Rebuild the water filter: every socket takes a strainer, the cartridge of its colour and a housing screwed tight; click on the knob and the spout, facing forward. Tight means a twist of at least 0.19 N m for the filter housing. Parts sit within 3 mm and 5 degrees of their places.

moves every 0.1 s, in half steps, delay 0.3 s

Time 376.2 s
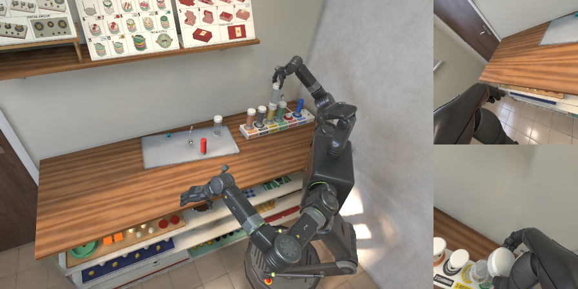C542 R611716639500600500468500595050t515514624i524579625m506579625r490542556l478542551e675717590 L490737416500600500595500470096t515512623i521394624m504394625r487393622l472396602e561704347

R627504566502508498500e521512490
R626508568500508500500e510510494
R617514563500508498500e505504495
R602520556502508498500
R582524543502506498500
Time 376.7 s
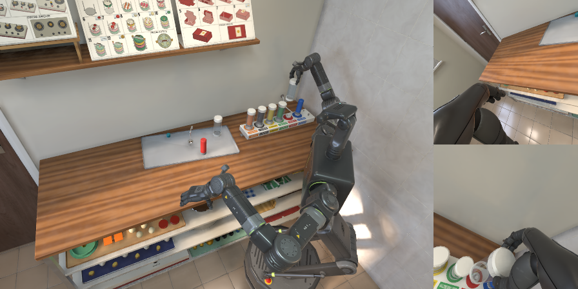C542 R640717655500600500474500597050t515514624i524579625m506579625r490542556l478542551e684720587 L490737416500600500595500470096t515512623i521394624m504394625r487393622l472396602e561703347

R557522529
R531516517
R513506507
hold
hold
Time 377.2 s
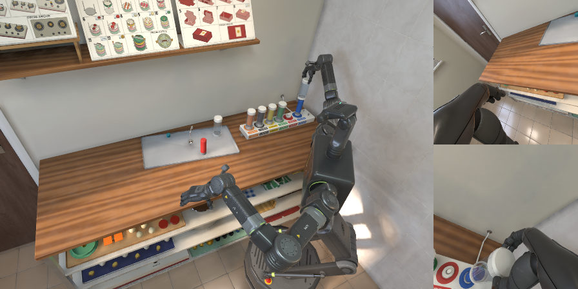C542 R667723669500600499480500598050t515514624i524579625m506579625r490542556l478542551e685721586 L490737416500600500595500470096t515512623i521394624m504394625r487393622l472396602e561703347

hold
hold
R496496499500502500500
R493496496
hold
hold
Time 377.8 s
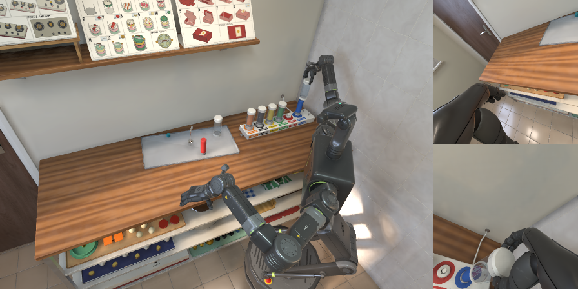C542 R669724671500600500480500598050t515514624i524579625m506579625r490542556l478542551e686721586 L490737416500600500595500470096t515512623i521394624m504394625r487393622l472396602e561703347

hold
R495506497
R495516497
R495526497500498500500
R496532499500494500500
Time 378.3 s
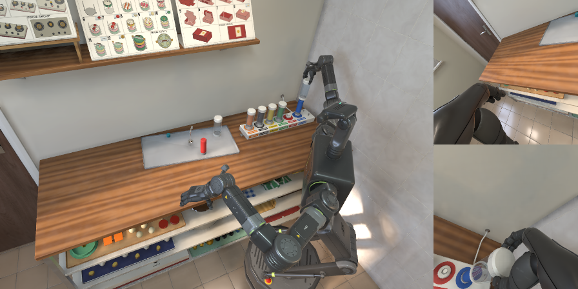C542 R669724670500600500481500598050t515514624i524579625m506579625r490542556l478542551e686721586 L490737416500600500595500470096t515512623i521394624m504394625r487393622l472396602e561703347

R496538499500480500500
R498542500500464500500
R498550498500450500500
R498560498500440500500
R498566498500434500500
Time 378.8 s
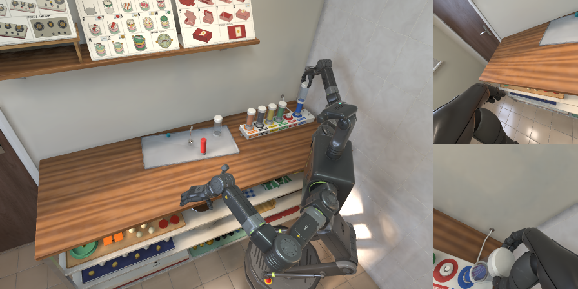C542 R668732670500600500472500596050t515514624i524579625m506579625r490542556l478542551e690723584 L490737416500600500595500470096t515512623i521394624m504394625r487393622l472396602e561703347

R500568498502432502500
R498560498502436502500
R498552498500446500500
R497538497500460498500
R497528497500474500500
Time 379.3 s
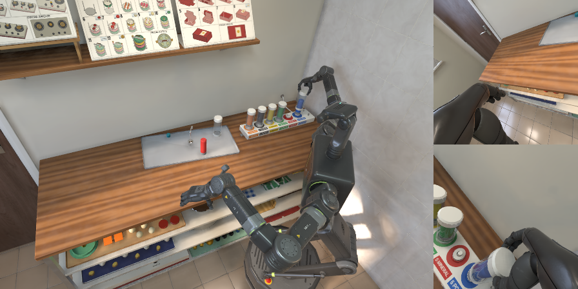C542 R668748670500600500428500569050t515514624i524579625m506579625r490542556l478542551e690725583 L490737416500600500595500470096t515512623i521394624m504394625r487393622l472396602e561703347

R497522497500486500500
R498520498
R498518498
R498516498
R498510498
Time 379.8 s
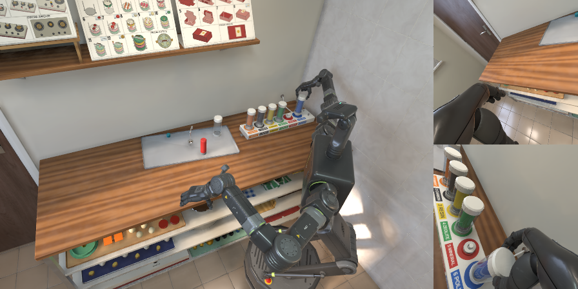C542 R668757670500600500412500548050t515514624i524579625m506579625r490542556l478542551e683723587 L490737416500600500595500470096t515512623i521394624m504394625r487393622l472396602e561703347

hold
hold
hold
R498502500500528498500t503527495i498487498m501488497r500501499
R498502500500556498500t503523496i498489498m501490497e562548461
R498502500500580500500t503522497i498490499m501491498r500501500
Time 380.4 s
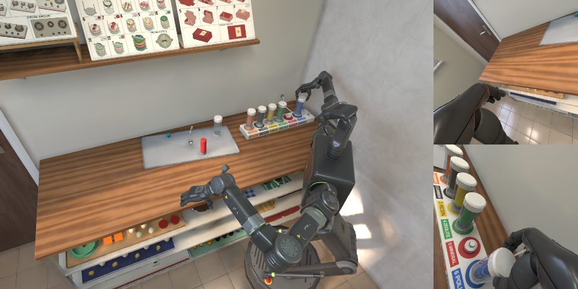C542 R668760670500600500412500548050t514513624i524578625m506579625r490542556l478542551e684724586 L490737416500600500595500470096t515512623i521394624m504394625r487393622l472396602e561703347

R498502500500592500500t503520497m500491498e555538455
R498502500500602500500i498491499
R498502500500604500500t503519497m500492498e525508479
R498502500500608500500
R498502500500610500500e487490511
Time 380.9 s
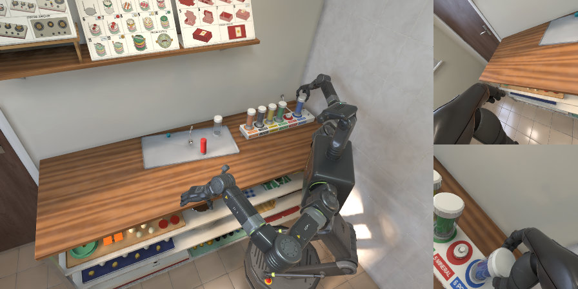C542 R668760670500600500443501582051t515513624i524578625m507579625r490543556l478542551e696732579 L490737416500600500595500470096t515512623i521394624m504394625r487393622l472396602e561703347

R498502500500616500500t502517498
R498500500500622500500
R498500498498624498500
R498502498498626498500
R498500498498624498500
